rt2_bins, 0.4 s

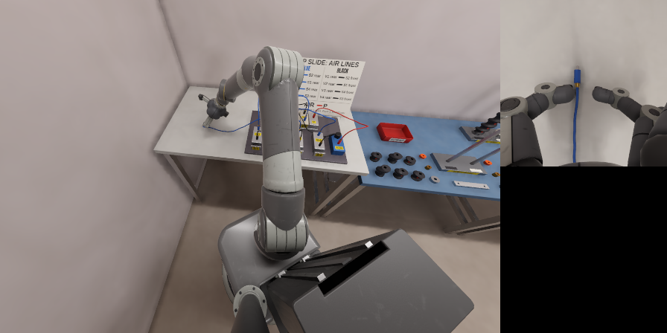R 782 0 879, 45 36 -81, 71 -70 8, 23, tips 0 -25 157, 30 124 157, 0 22 160, -30 123 159. Base. Head -27 57. Camera 2 125 1545, 48 -25 -84, -45 -89 0

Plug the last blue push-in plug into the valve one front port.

0 132 135 114 129 127 134 216 128 128 128 128 128 128 128 128 128 128 128 128 128 128 128 128 128
